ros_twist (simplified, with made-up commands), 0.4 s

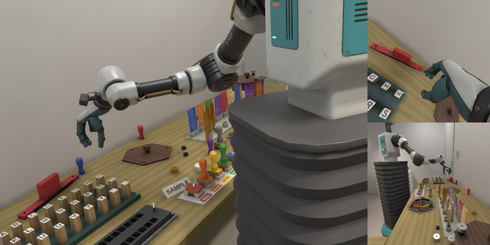R 413 -554 144, 0 0 -100, 68 -74 0, 39, tips 14 20 124, 24 74 125, 6 74 125, -10 40 66, -22 39 59. Base. Camera 431 580 546, -25 -91 -32, -95 30 -10

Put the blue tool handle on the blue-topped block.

twist: {linear: {x: 0.001, y: 0.000, z: 0.000}, angular: {x: 0.00, y: 0.00, z: 0.00}}
gripper: {position: 0.039}
thumb: {thumb_x: 0.000, thumb_y: 0.000, thumb_z: 0.000}
index: {index_x: 0.000, index_y: 0.000, index_z: 0.000}
middle: {middle_x: 0.000, middle_y: 0.000, middle_z: 0.000}
ring: {ring_x: 0.000, ring_y: 0.000, ring_z: 0.000}
little: {little_x: 0.000, little_y: 0.000, little_z: 0.000}
cmd_vel: {linear: {x: 0.008, y: -0.057}, angular: {z: 0.283}}
